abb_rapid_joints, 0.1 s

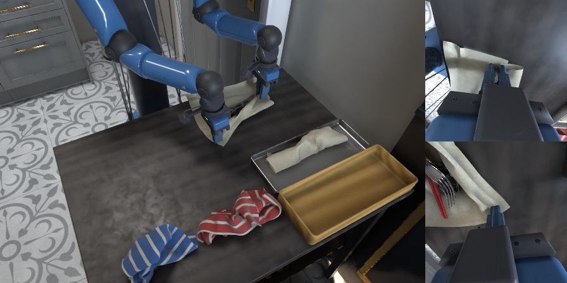R joints -29 20 76 5 -94 -61, 502 39 14, 0 11 -99, 100 0 0, 0. L joints 11 -6 110 0 -103 79, 390 277 15, 1 0 -100, 100 0 1, 12. Torso joints 650. Base. Camera 1104 -284 790, -58 30 -76, 46 89 -1
T_ROB_R: MoveAbsJ [-28.8,20.5,76.0,5.3,-93.5,-60.9], vmax, fine, tool0;
T_ROB_R: g_MoveTo 0.0;
T_ROB_L: MoveAbsJ [11.2,-6.1,109.7,0.0,-103.2,78.6], vmax, fine, tool0;
T_ROB_L: g_MoveTo 11.7;
Set_torso [650.1];
Set_base [0.0,0.0,0.0];

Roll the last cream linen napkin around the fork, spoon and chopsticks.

T_ROB_R: MoveAbsJ [-28.7,20.5,75.7,5.4,-93.1,-61.0], vmax, fine, tool0;
T_ROB_R: g_MoveTo 0.9;
T_ROB_L: g_MoveTo 10.6;
Set_base [-0.1,0.0,0.0];
